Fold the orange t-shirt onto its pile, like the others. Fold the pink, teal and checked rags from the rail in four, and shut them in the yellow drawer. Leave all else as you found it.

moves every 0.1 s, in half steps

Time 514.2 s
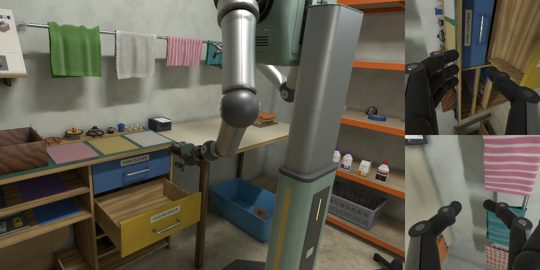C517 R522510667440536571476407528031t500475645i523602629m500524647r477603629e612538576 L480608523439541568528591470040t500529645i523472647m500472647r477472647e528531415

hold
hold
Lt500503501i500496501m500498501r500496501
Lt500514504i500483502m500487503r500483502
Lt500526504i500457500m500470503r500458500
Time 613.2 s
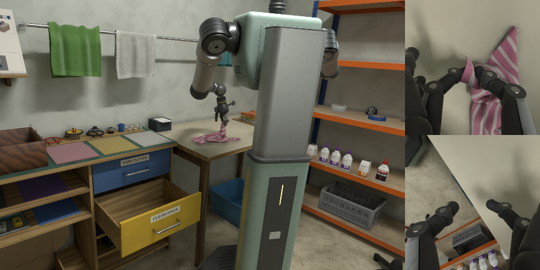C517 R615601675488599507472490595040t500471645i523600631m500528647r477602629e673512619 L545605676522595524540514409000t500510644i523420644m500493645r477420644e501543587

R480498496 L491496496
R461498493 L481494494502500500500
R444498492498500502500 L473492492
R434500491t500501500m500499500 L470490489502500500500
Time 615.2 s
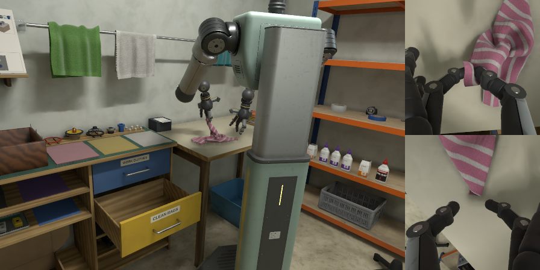C517 R569616667485599497472499596037t500471645i523600631m500526647r477602629e634521628 L519599669521594529536520409000t500510644i523420644m500493645r477420644e484546578

L495496497e487490505
R498502498500500500500
hold
hold
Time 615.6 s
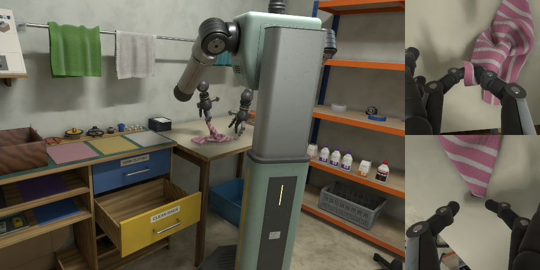C517 R567619666486599496472500596037t500471645i523600631m500526647r477602629e632522628 L518599668521594528535520409000t500510644i523420644m500493645r477420644e482545578

hold
hold
R495502503
R488508506
R484514507
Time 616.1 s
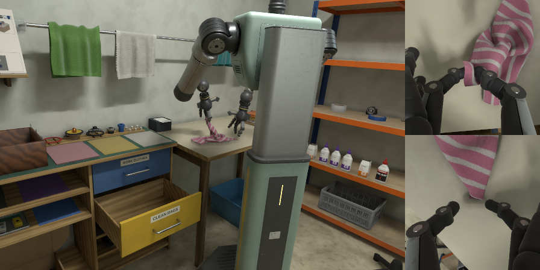C517 R566620667486599496472500596037t500471645i523600631m500526647r477602629e630522628 L518599668521594528535520409000t500510644i523420644m500493645r477420644e482545578

R484518507
R488520506498500500500
R491520502
R496518499498500500500
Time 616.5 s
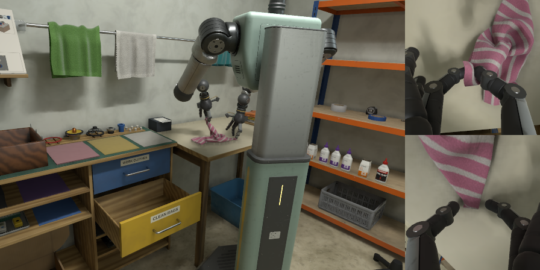C517 R563624669486599495472501596037t500471645i523600631m500526647r477602629e623523627 L518599669521594528535520409000t500510644i523420644m500493645r477420644e482545578

R500514498
R500506498
R501500496
hold
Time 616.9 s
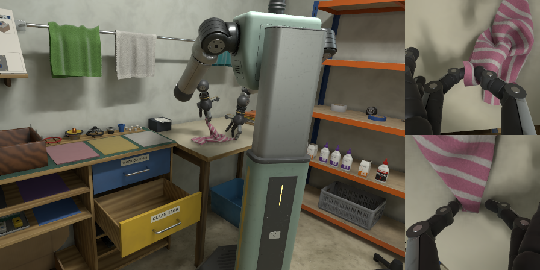C517 R563627669486599494472502596037t500471645i523600631m500526647r477602629e621524627 L518599668521594528535520409000t500510644i523420644m500493645r477420644e482545578

hold
hold
R500500498
hold
R501500496
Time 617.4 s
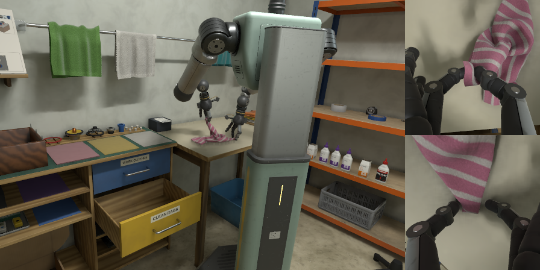C517 R563627669486599494472501596037t500471645i523600631m500526647r477602629e621524627 L518599668521594528535520409000t500510644i523420644m500493645r477420644e482545578

R501500496
R501502496
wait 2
Rt500503500i500502498m500498500
Rt500504499m500496499r500500501
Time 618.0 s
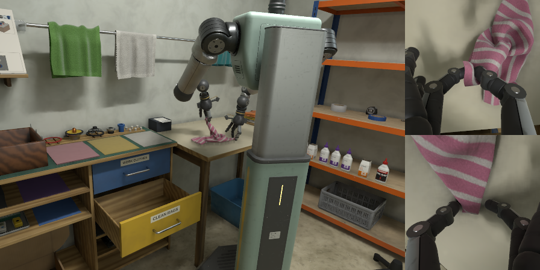C517 R563627669486599495472501596036t500472645i523600632m500526647r477603629e621524627 L518599668521594528535520409000t500510644i523420644m500493645r477420644e482545578

Rt500508498i500500499m500489497r500496503
Rt500512497i500497502m500483495r500494505
Rt500500501i500503498m500502501r500501499
Rt500498501i500506495m500505503
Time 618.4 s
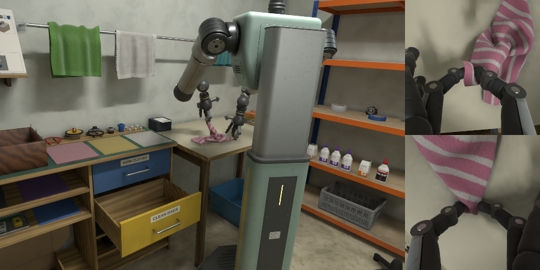C517 R563628669486599494472501596017t500480644i523595635m500514644r477596635e621524627 L518599668521594528535520409000t500510644i523420644m500493645r477420644e482545578

Rt500500501m500502502r500506495
Rt500506499i500502498m500491498r500501499
Rt500510497i500496503m500485495r500496503
Rt500512496i500493505m500483494r500493506
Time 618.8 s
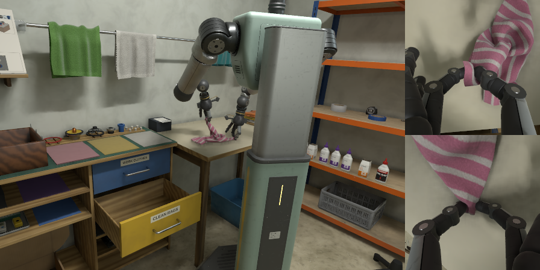C517 R563628669486599494472501596007t500484643i523598633m500509643r477598633e620524627 L518599668521594528535520409000t500510644i523420644m500493645r477420644e482545578

Rt500510496i500494505m500487495r500494505
Rt500508498i500493505m500491497r500494505
Rt500508498i500493504m500492497r500494504
Ri500493504
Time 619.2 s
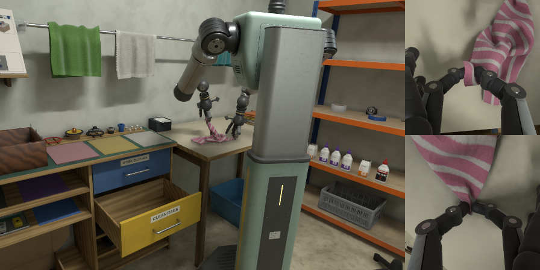C517 R563628669486599494472501596000t500488643i523589639m500505642r477590639e620524627 L518599668521594528535520409000t500510644i523420644m500493645r477420644e482545578

Rt500508497i500493504m500491496r500497502
Rt500508497i500493504m500490496r500496503
Ri500493504r500495503
Rt500509497i500494503r500498501
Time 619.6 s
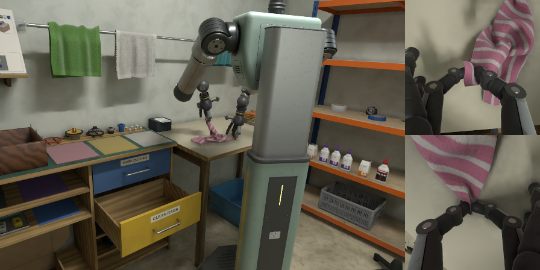C517 R563628669486599494472501596000t500488643i523583643m500505643r477587641e620524627 L518599668521594528535520409000t500510644i523420644m500493645r477420644e482545578

Ri500495502r500501499
Rm500489496r500499500
Rt500509496
Rt500510496r500496502
Rm500488495r500496502
Rr500496502
hold
Rr500497501
hold
Rr500497501
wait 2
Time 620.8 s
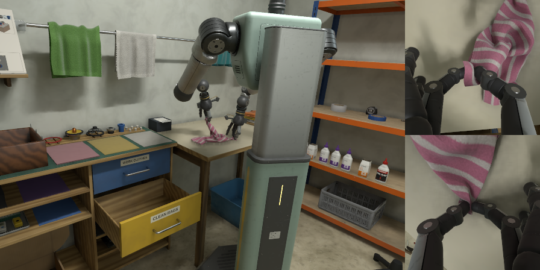C517 R563628669486599495472501596000t500488644i523578645m500506644r477579644e621524627 L518599668521594528535520409000t500510644i523420644m500493645r477420644e482545578

Rt500507497m500493497r500498501
Rt500504499m500498500
R503500497i500501500r500499500
Ri500502499r500501500
Rt500505498m500495498
Rt500506498m500493497r500499501
Rt500507497i500499500m500491496 L500498498
R502496498t500509496i500499501m500489495
R502484498504500501500t500510496m500487494r500498501
R504468499508500502500t500509496i500499501m500489495 L499496496502502502500i500499500r500499500e491492502
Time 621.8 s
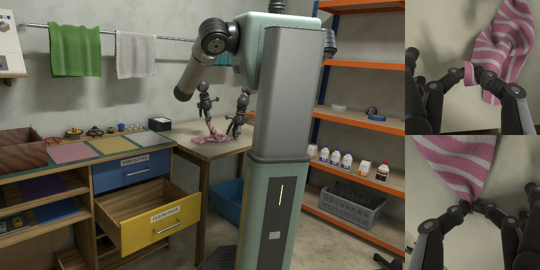C517 R563627669486599495472501596000t500489644i523579645m500506644r477580645e623524627 L518599668521594528535520409000t500510644i523420644m500493645r477420644e482545578

R505454497509500504500 L499492494501502504500e485490503
R505444497511502505500r500499500 L498490491503502505500t500496499e485490503
R505440497516502503500 L496488491505504505500i500499500r500500499e482494496
R505440497520502504500m500488495 L494486488509504506500e480498489
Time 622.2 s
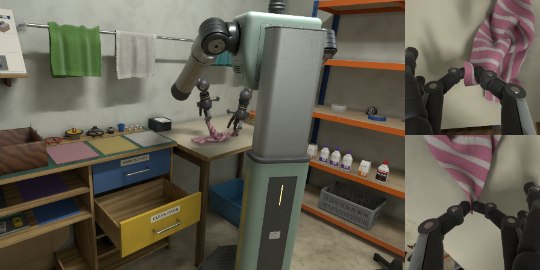C517 R564616669483598505473491596000t500489644i523578645m500506644r477578645e635522628 L517597667518594530532523408000t500510644i523419644m500493645r477419644e479544577

R506440493520502504500t500509496 L493486486511504507500r500499499e477500485
R506440491521504507500 L493484484510506508500i500499499m500505498e473498482
R506442491521504507500t500510496m500487494 L494480482510506508500e469492485
R508444490521502505500 L494476480513506507500e463486483
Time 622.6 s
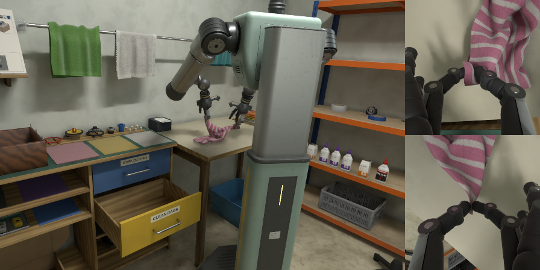C517 R565603668479596520476475594000t500489644i523578645m500506645r477578645e647519627 L515594665514592537527532409000t500510644i523418643m500492645r477418643e472543573

R507442489520502504500 L492474482513506507500i500501500e460482485
R505442489520502504500 L492472482510506508500e459478489
R504444491521504505500 L492470482512504509500e461476489
R506442493523504505500 L494468482515504507500i500499500e460478485
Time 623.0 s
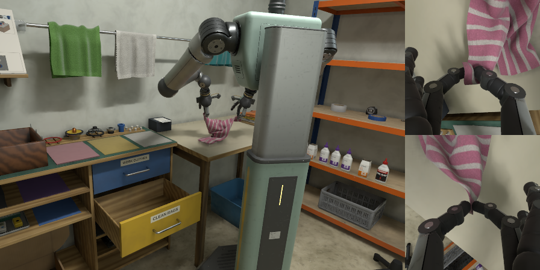C517 R566592666477592533478462590000t500489644i523578645m500506645r477578645e655516626 L514589662511589544522541411000t500510644i523419643m500492645r477418643e463539570

R504442493523504505500 L493464484517502508500e466486480
R503444495522504503500 L493460484519500508500
R501444496522504503500 L493454484521500509500
R501444496524504503500 L493450484523498509500
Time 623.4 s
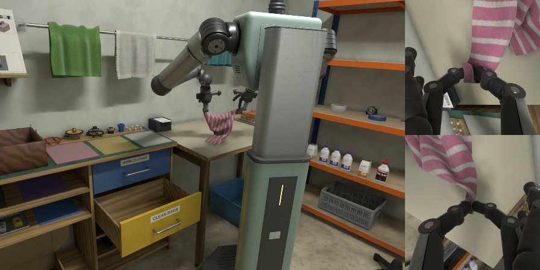C517 R566580666475584549482446583000t500489644i523578645m500506645r477578645e658514626 L512581658506583555518554418000t500510644i523417643m500492645r477418643e457537564

R503446495524504501500 L493444484523498509500
R503446495524504501500t500510496 L495438487523500509500
R501448496522504503500e494484507 L494440488521500509500
R499456496518502502500 L494448488517498508500
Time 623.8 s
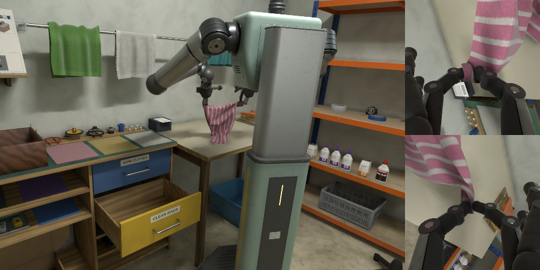C517 R567567665476572565486431571000t500489644i523578645m500506645r477578645e659511626 L510567656499572570514569429000t500510644i523417643m500492645r477418643e452535559

R498462498514502501500 L496454491515498507500
R500474498512502501500 L497466493511500505500
R502484498 L499480496505500503500
hold
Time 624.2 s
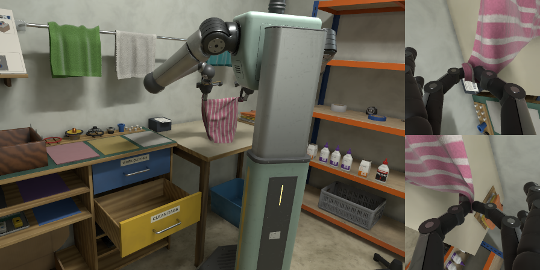C517 R566561666476566571487425565000t500489644i523578645m500506645r477578645e657510627 L509560655496566575512575435000t500510644i523417643m500492645r477418643e451534558

hold
R500498498
hold
hold
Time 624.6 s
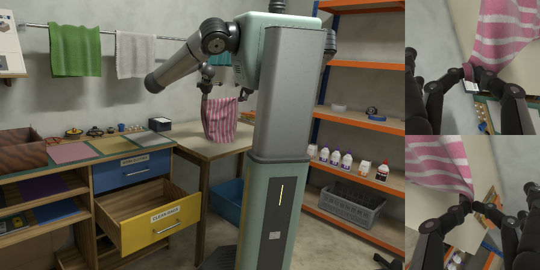C517 R566561666476566571487425565000t500489644i523578645m500506645r477578645e657510627 L509560655496566575512575435000t500510644i523417643m500492645r477418643e451534559

R501496496 L501496496
R501486496e498488502 L501486496e498484502
R501472496e498472502 L502470498e498468502
R501458496e498460500 L502456498e500458502
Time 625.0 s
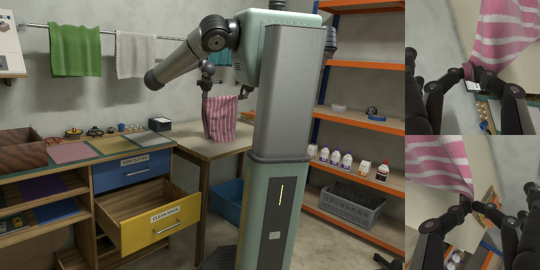C517 R567558666476566571487425565000t500489644i523578645m500506645r477578645e657507628 L509557655496566575512575435000t500510644i523417643m500492645r477418643e451531559

R501448496e498454502 L501448496e503456507
R501444496e495454503 L501444496e504456509
R500450498e495456503 L502448498e503458507
R500456498e498458502 L502454498e501458504
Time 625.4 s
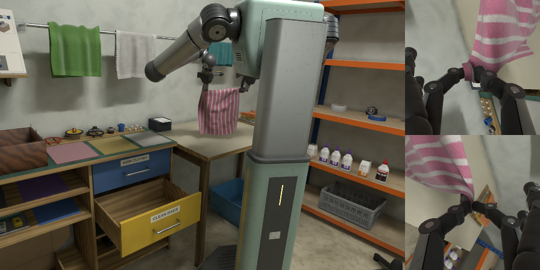C517 R567547666476566571487425565000t500489644i523578645m500506645r477578645e656497628 L509546654496566575512575435000t500510644i523417643m500492645r477418643e451522560

R501456496e498460500 L500458498e500458500
R501458496e500460500 L500460498e500460498
R501460496e500460500 L501458496e498460498
R501466496e505462497 L501464496e495458493
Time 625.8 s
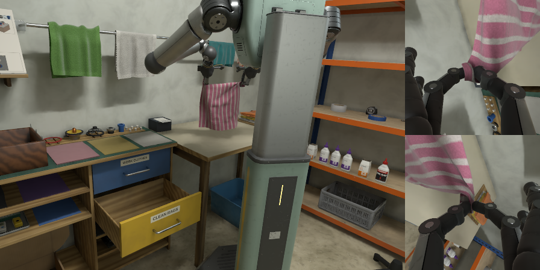C517 R566537666476566571487425565000t500489644i523578645m500506645r477578645e656488628 L509536655496566575512575435000t500510644i523417643m500492645r477418643e451512560

R501480496e505476495 L500480498e494470490
hold
hold
hold
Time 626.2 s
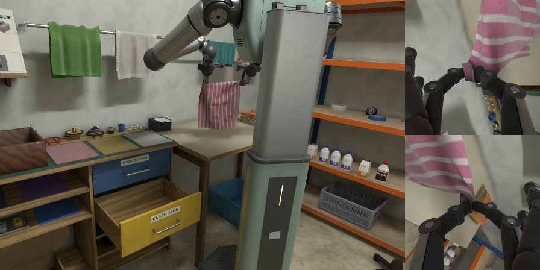C517 R567536665476566571487425565000t500489644i523578645m500506645r477578645e657485627 L509535655496566575512575435000t500510644i523417643m500492645r477418643e450509559

hold
L503496497
hold
hold
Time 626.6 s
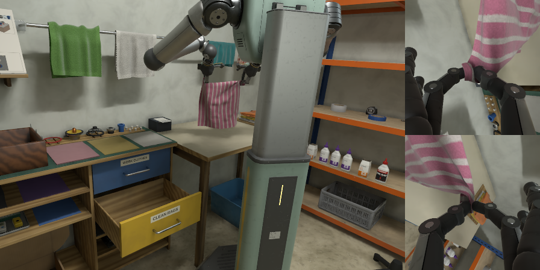C517 R567536666476566571487425565000t500489644i523578645m500506645r477578645e657485627 L509535655496566575512575435000t500510644i523417643m500492645r477418643e450509559

hold
hold
hold
hold
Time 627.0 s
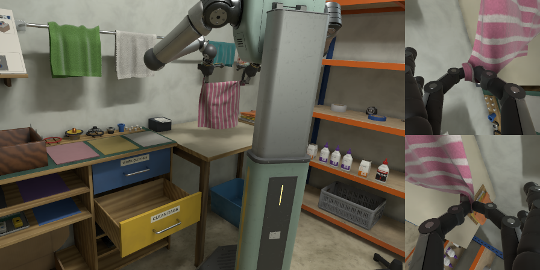C517 R567536666476566571487425565000t500489644i523578645m500506645r477578645e657485628 L509535655496566575512575435000t500510644i523417643m500492645r477418643e450509559

hold
hold
hold
hold
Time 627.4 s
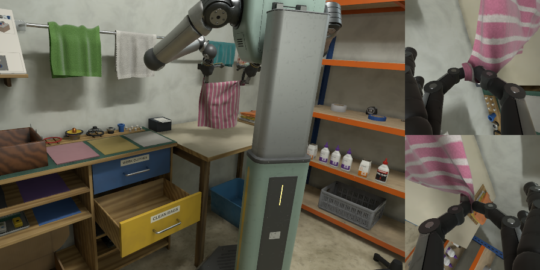C517 R567536666476566571487425565000t500489644i523578645m500506645r477578645e657485628 L509535655496566575512575435000t500510644i523417643m500492645r477418643e451509559

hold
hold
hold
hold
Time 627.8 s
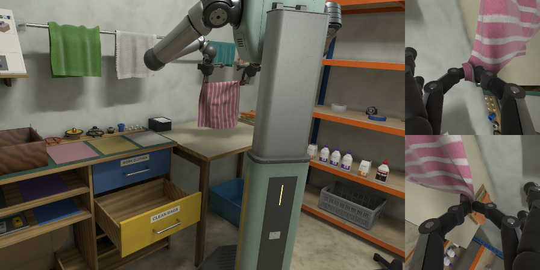C517 R567536666476566571487425565000t500489644i523578645m500506645r477578645e657485628 L509535655496566575512575435000t500510644i523417643m500492645r477418643e451509559

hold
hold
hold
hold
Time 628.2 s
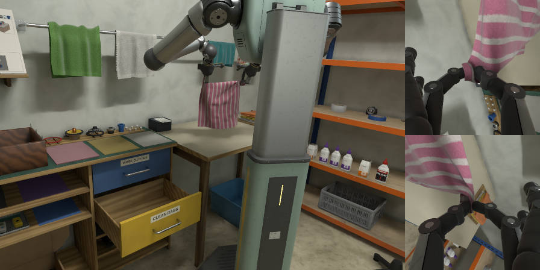C517 R567536666476566571487425565000t500489644i523578645m500506645r477578645e657485628 L509535655496566575512575435000t500510644i523417643m500492645r477418643e451509559

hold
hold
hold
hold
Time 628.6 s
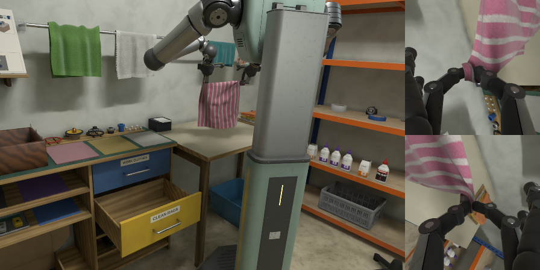C517 R567536666476566571487425565000t500489644i523578645m500506645r477578645e657485628 L509535655496566575512575435000t500510644i523417643m500492645r477418643e451509559

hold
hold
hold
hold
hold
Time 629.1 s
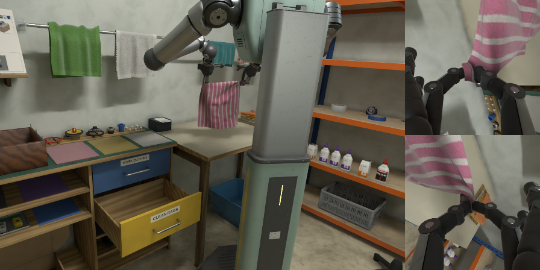C517 R567536666476566571487425565000t500489644i523578645m500506645r477578645e657485628 L509535655496566575512575435000t500510644i523417643m500492645r477418643e451509559

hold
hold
R512498503502496500500 L514496491502496498500
R525498510504492499500 L528498486504492499500
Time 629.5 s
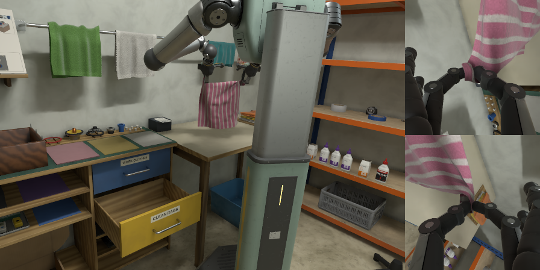C517 R567536666475566571487425565000t500489644i523578645m500506645r477578645e659485627 L510535654495565576513575436000t500510644i523417643m500492645r477418643e451509559

R530498513504490499500 L536498484504490499500
R528498512504488501500 L536498485504490501500
R526498512504490501500 L539494488504492499500e585572507
R528496512504490499500 L538496488504492499500e618610467
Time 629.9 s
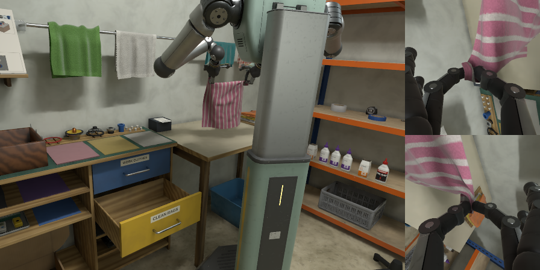C517 R573536670470564571482423561000t500489644i523578645m500506645r477578645e673482621 L518534652491563578518578439000t500510644i523417643m500492645r477418643e464520562

R533498516504486499500 L536500477504486499500t500495498i500501500m500506498e607594454
R540496521506482499500 L543498471506482499500t500494498i500502501m500508497r500502501e561544477
R544496522506480499500 L553494473508482500500t500495498i500503501m500506498r500503502e519504508
R546498525506480499500 L554498477509482498500t500496498i500501500r500501501e514496521
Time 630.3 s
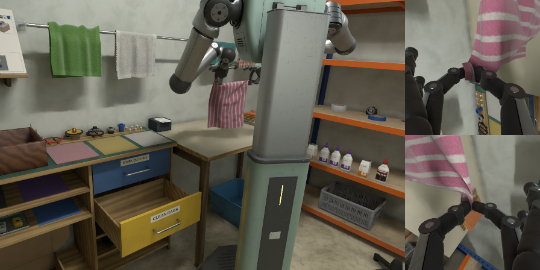C517 R581536674462561569474421556000t500490644i523578645m500506645r477578645e686478612 L527535647483560578526579445000t500510644i523419644m500492645r477419644e480532556

R541500526506482499500 L548498480507484497500e526502522
R536498522506484499500 L541498481506488499500t500495498m500507497e533504518
R529498517506488499500 L533498483504490499500t500494498m500508497r500501500e529504515
R521498509504492501500 L524498485504492499500t500495498i500501501m500507497r500502501
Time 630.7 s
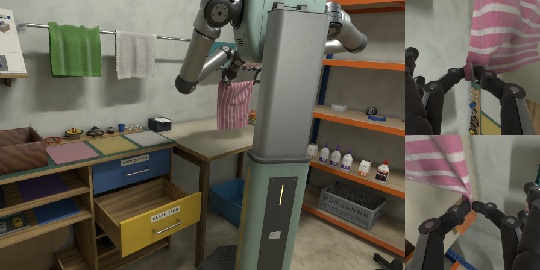C517 R589536679455559567468419549000t500490644i523578645m500506645r477578645e693476605 L536534644476557579531581451000t500510644i523420644m500492645r477419644e486533560

R510498502 Li500500501m500506498r500500499
R500498498500498500500 L501498496t500496498i500499500r500499499
R497498497 Lr500498499
Li500499499
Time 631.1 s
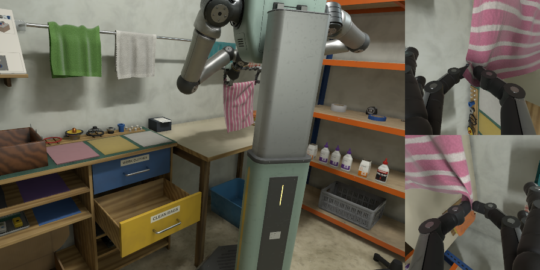C517 R591536680453558566467418547000t500490644i523578645m500506645r477578645e695475603 L538534643474556579533582453000t500510644i523419644m500492646r477420643e487533561

Lr500498500
Lr500499500
R497498497
hold
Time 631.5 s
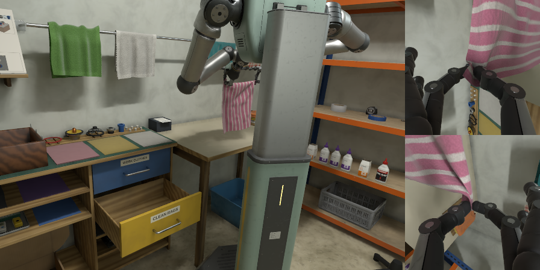C517 R591536680453558567467418547000t500490644i523578645m500506645r477578645e694475604 L538534643475556579533582453000t500510644i523418643m500493646r477417643e487533561

hold
hold
B500499502
B499494506
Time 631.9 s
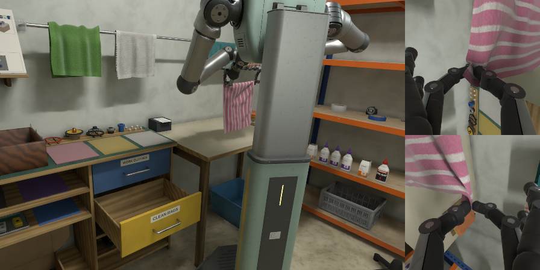C517 R590536680453558566467418547000t500490644i523578645m500506645r477578645e694475604 L538534643475556579533582453000t500510644i523418643m500493646r477418643e487533561

B498487514
B497479522
R505498497 L505498497 B497472530
B496465536
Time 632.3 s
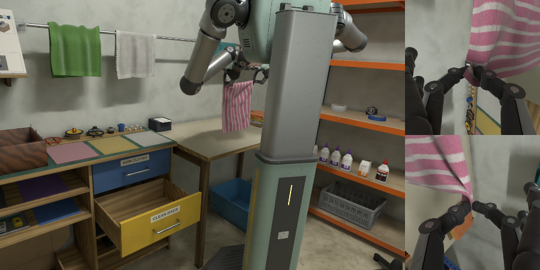C517 R588536681450558564464419546000t500490644i523578645m500506645r477578645e697475612 L538534641471556578536582455000t500510644i523418643m500493646r477418643e493533556

B496459543
B495453549
B495449555
B495445559
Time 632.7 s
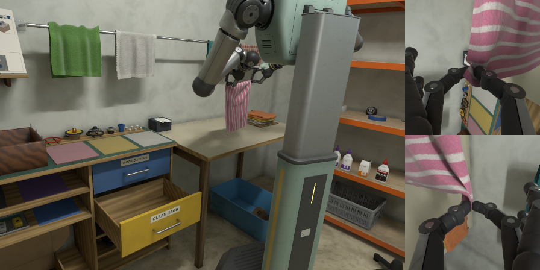C517 R584536685440558555458418539000t500490644i523578645m500506645r477578645e702475632 L541534637459556572542582461000t500510644i523418643m500493646r477418643e508533547

B495442562
B495438565
B495436568
B495435569
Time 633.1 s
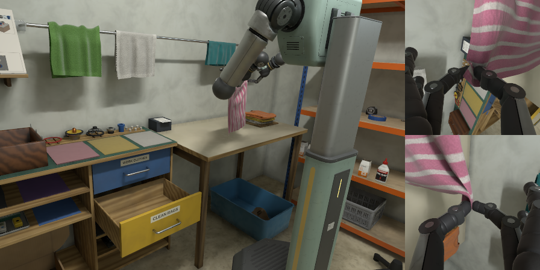C517 R579536688431558544451418532000t500490644i523578645m500506645r477578645e704475660 L544534633447556564548582469000t500510644i523418643m500493646r477418643e531533538

B495435569
B495434570
B495437567
B495440564
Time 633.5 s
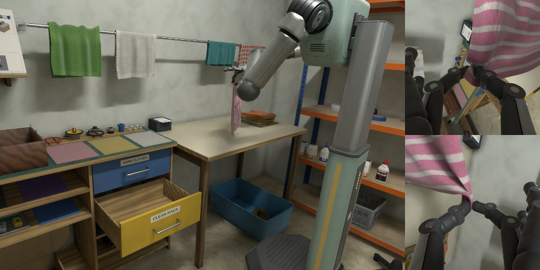C517 R571536691423558527445418519000t500490644i523578645m500506645r477578645e700475689 L550534630433556550554582481000t500510644i523418643m500493646r477418643e556533534

B495443561
B495446558
Rm500486494 B495451552
B495456547
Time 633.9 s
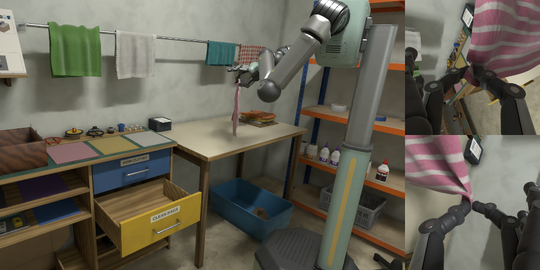C517 R565536691420558513443418510000t500490644i523578645m500506645r477578645e691475712 L554534628426556537557582491000t500510644i523418643m500493646r477418643e577533534

B496462541
Rm500486493 B497469533
Rt500511495 B497475526
B497482519
